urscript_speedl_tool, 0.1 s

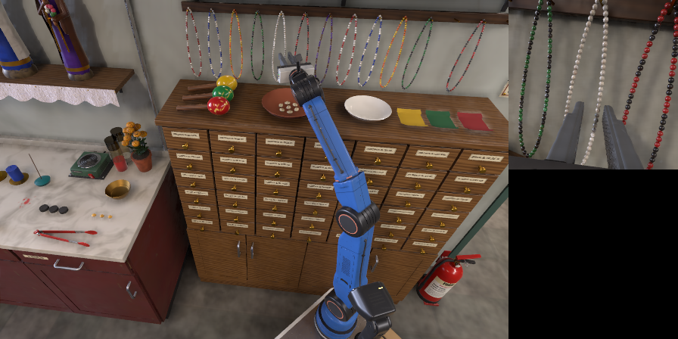R 126 512 1202, -19 -3 98, 98 -3 19, 27. Camera 2055, 0 69 72, 100 0 0

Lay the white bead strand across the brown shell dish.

speedl(in_tool([-0.020, 0.005, 0.054, 0.00, 0.00, 0.00]), a=5)
rq_move(201)
